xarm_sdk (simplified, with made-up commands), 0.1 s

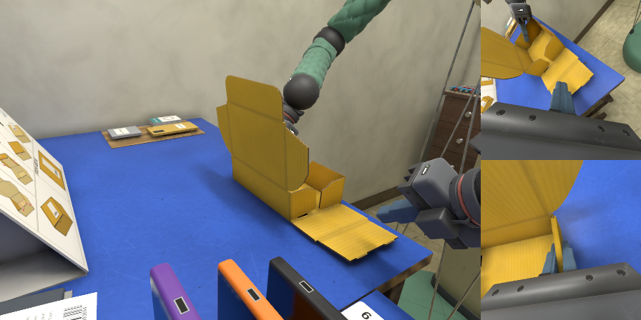R 707 -147 838, 65 15 -74, 20 -98 -2, 8. L 621 193 883, 9 -77 -63, -58 47 -66, 0. Base. Camera 980 497 1145, -32 -86 -40, -94 34 3
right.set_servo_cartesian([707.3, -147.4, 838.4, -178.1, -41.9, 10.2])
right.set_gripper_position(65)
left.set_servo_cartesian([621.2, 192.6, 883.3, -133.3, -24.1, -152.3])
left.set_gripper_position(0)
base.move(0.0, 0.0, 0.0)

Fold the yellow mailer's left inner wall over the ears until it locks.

right.set_servo_cartesian([707.7, -150.2, 838.9, -172.4, -42.0, 6.4])
right.set_gripper_position(0)
left.set_servo_cartesian([632.5, 208.8, 886.2, -133.4, -11.4, -161.3])
base.move(0.1, 0.0, 0.0)
